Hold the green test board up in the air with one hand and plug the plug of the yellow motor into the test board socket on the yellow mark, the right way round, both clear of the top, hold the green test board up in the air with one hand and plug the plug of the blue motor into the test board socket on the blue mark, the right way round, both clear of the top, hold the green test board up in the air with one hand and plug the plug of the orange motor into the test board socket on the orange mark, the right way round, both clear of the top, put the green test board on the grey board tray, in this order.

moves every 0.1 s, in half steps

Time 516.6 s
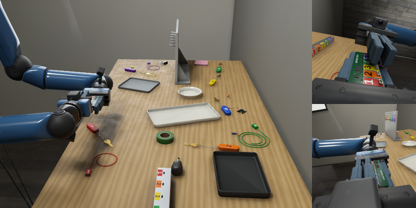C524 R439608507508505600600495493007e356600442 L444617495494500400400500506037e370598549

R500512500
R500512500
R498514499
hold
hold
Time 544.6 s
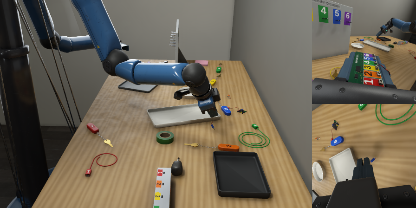C524 R551635522538581545505547412003e462591541 L457617677570500429429500430037e367598658

hold
hold
hold
hold
hold
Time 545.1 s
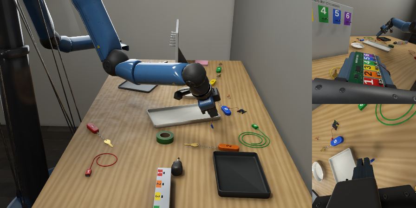C524 R551635522538581545506547412003e462591541 L457617677570500429429500430037e367598658

hold
hold
hold
hold
hold
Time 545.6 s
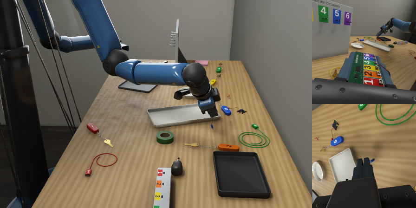C524 R551635522538581545506547412003e462591541 L457617677570500429429500430037e367598658

hold
hold
hold
hold
hold
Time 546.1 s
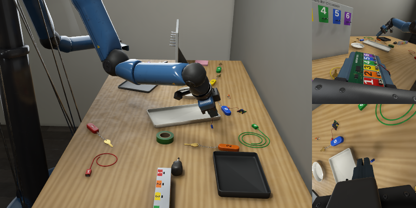C524 R551635522538581545506547412003e462591541 L457617677570500429429500430037e367598658

hold
hold
hold
hold
hold
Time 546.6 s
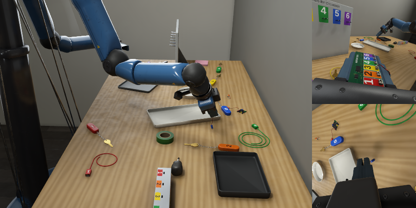C524 R551635522538581545506547412003e462591541 L457617677570500429429500430037e367598658

hold
R500500498
R500504496
R499506492
R499508488
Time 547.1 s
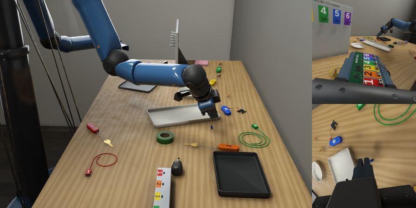C524 R551636521538581545506547412003e463591540 L457617677570500429429500430037e367598658

R500508482502500500500
R500510478504500500500
R499514474504500502500
R499514472506500501500
R499516472508500499500
